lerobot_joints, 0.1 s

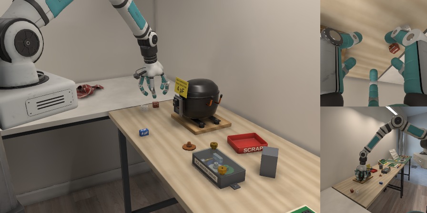R joints -13 52 84 0 33 -25, 705 154 126, 19 4 -98, 77 62 17, 73, tips 0 -45 147, 42 -14 147, 26 36 147, -26 36 146, -42 -14 147. Torso joints 831. Base. Camera -208 -804 550, 65 67 -36, 71 -71 -3
{"j1.pos": -13.4, "j2.pos": 51.8, "j3.pos": 83.8, "j4.pos": -0.3, "j5.pos": 33.2, "j6.pos": -24.9, "grip.pos": 46, "thumb_x.pos": 0.0, "thumb_y.pos": -44.5, "thumb_z.pos": 147.0, "index_x.pos": 42.0, "index_y.pos": -13.8, "index_z.pos": 146.9, "middle_x.pos": 26.1, "middle_y.pos": 35.8, "middle_z.pos": 146.5, "ring_x.pos": -26.2, "ring_y.pos": 36.1, "ring_z.pos": 146.4, "little_x.pos": -42.4, "little_y.pos": -13.8, "little_z.pos": 146.9, "t1.pos": 830.8, "forward.pos": 0.0, "left.pos": 0.0, "turn_left.pos": 0.0}

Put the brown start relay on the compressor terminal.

{"j1.pos": -14.5, "j2.pos": 59.5, "j3.pos": 68.9, "j4.pos": 0.0, "j5.pos": 46.0, "j6.pos": -32.0, "grip.pos": 46, "thumb_x.pos": 0.0, "thumb_y.pos": -44.6, "thumb_z.pos": 147.0, "index_x.pos": 42.1, "index_y.pos": -13.9, "index_z.pos": 146.8, "middle_x.pos": 26.5, "middle_y.pos": 36.2, "middle_z.pos": 146.5, "ring_x.pos": -26.3, "ring_y.pos": 36.1, "ring_z.pos": 146.3, "little_x.pos": -41.8, "little_y.pos": -13.6, "little_z.pos": 146.9, "t1.pos": 830.8, "forward.pos": -0.1, "left.pos": -0.1, "turn_left.pos": 0.0}
